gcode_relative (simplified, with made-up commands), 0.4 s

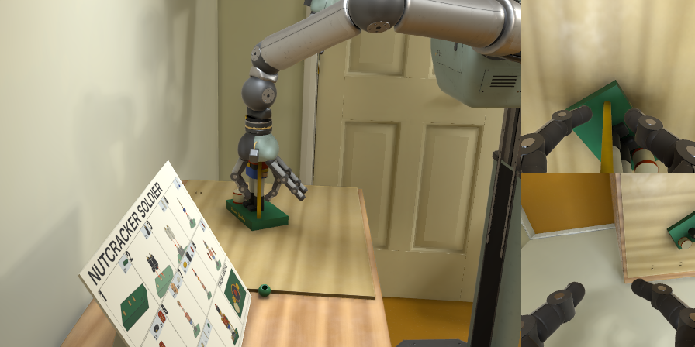R 441 -179 386, 23 -5 -97, 20 98 0, 44, tips 0 -32 145, 23 103 129, 0 30 146, -23 102 130. L 604 178 98, 0 0 -100, 97 -23 0, 30, tips 0 25 145, 23 -102 130, 0 -23 146, -23 -102 129. Base. Camera 668 1479 590, -5 -95 -32, -100 5 2

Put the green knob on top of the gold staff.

T1 G91 G1 X-0.5 Y-0.2 Z0.2 A0.0 B0.0 C0.0 S44.1
T2 G91 G1 X-0.7 Y-1.8 Z-9.4 A0.0 B0.0 C0.0 S30.5
